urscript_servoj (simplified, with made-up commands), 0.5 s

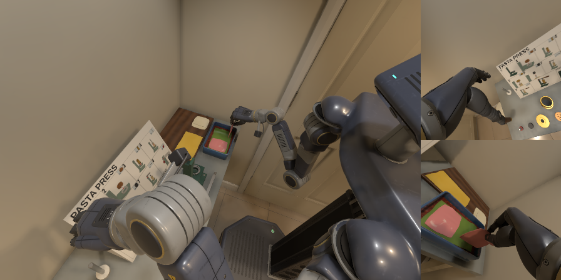R joints -13 -5 53 132 19 -73 -33, 384 -391 914, 26 -32 -91, 95 -6 30, 0, tips 15 39 125, 16 52 126, 7 45 63, -10 43 56, -22 41 51. L joints 50 95 -45 84 69 -103 25, 537 293 1186, 0 0 -100, -100 0 0, 96, tips 15 12 123, 21 -106 124, 4 -106 125, -13 -107 122, -28 -104 102. Torso joints 548. Base. Camera 387 378 1603, 8 -66 -74, -96 -26 12
right: servoj([-0.2238, -0.0953, 0.9190, 2.3061, 0.3372, -1.2809, -0.5730])
right: rq_move(255)
right: set_thumb([0.015, 0.039, 0.125])
right: set_index([0.016, 0.052, 0.126])
right: set_middle([0.007, 0.045, 0.063])
right: set_ring([-0.010, 0.043, 0.056])
right: set_little([-0.022, 0.041, 0.051])
left: servoj([0.8709, 1.6597, -0.7836, 1.4652, 1.2070, -1.7970, 0.4421])
left: rq_move(0)
left: set_thumb([0.015, 0.012, 0.123])
left: set_index([0.021, -0.106, 0.124])
left: set_middle([0.004, -0.106, 0.125])
left: set_ring([-0.013, -0.107, 0.122])
left: set_little([-0.028, -0.104, 0.102])
set_torso([0.548])
set_base([0.000, 0.000, 0.0000])

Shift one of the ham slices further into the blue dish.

right: servoj([-0.2558, -0.2774, 0.8746, 2.3202, 0.3380, -1.1349, -0.4489])
right: rq_move(254)
right: set_thumb([0.016, 0.053, 0.121])
right: set_index([0.018, 0.040, 0.121])
right: set_little([-0.021, 0.041, 0.051])
left: servoj([0.8699, 1.6604, -0.7840, 1.4629, 1.2068, -1.7966, 0.4412])
set_base([0.000, 0.000, 0.0003])
